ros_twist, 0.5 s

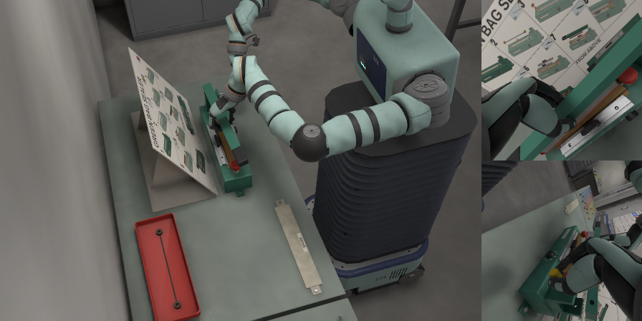R 457 -199 112, 35 0 -94, 0 100 0, 4, tips 13 27 104, 13 49 105, 5 37 56. L 526 -37 143, -20 -2 -98, -98 -4 20, 22, tips 13 -24 104, 18 -59 106, 3 -59 106. Base. Camera 744 1012 1245, -16 -63 -76, -96 27 -3

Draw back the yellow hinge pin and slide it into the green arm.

right_twist: {linear: {x: -0.008, y: 0.001, z: -0.002}, angular: {x: 0.00, y: 0.00, z: 0.00}}
right_gripper: {position: 0.000}
right_thumb: {thumb_x: 0.000, thumb_y: 0.000, thumb_z: 0.000}
right_index: {index_x: 0.000, index_y: 0.000, index_z: 0.000}
right_middle: {middle_x: 0.000, middle_y: 0.000, middle_z: -0.006}
left_twist: {linear: {x: -0.001, y: -0.001, z: -0.004}, angular: {x: 0.00, y: 0.01, z: -0.03}}
left_gripper: {position: 0.007}
left_thumb: {thumb_x: 0.000, thumb_y: 0.000, thumb_z: 0.000}
left_index: {index_x: 0.000, index_y: 0.000, index_z: 0.000}
left_middle: {middle_x: 0.000, middle_y: 0.000, middle_z: 0.000}
cmd_vel: {linear: {x: 0.000, y: 0.000}, angular: {z: 0.000}}
